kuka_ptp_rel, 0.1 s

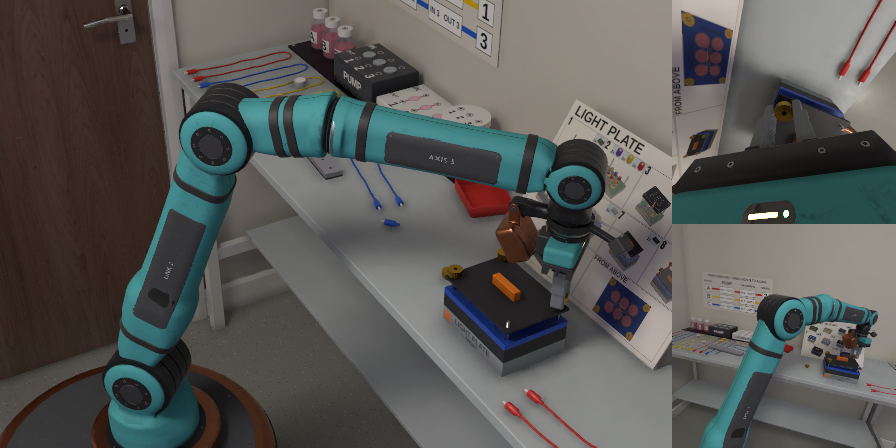R joints 37 16 79 0 85 -170, 664 -460 119, 0 1 -100, -74 -67 0, 24. Base. Camera -118 -1504 1110, 30 77 -56, 93 -37 -2

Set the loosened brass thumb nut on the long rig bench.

PTP_REL {A1 -0.18, A2 -0.47, A3 -0.56, A4 0.01, A5 1.08, A6 3.16}
GRIP(0.0)
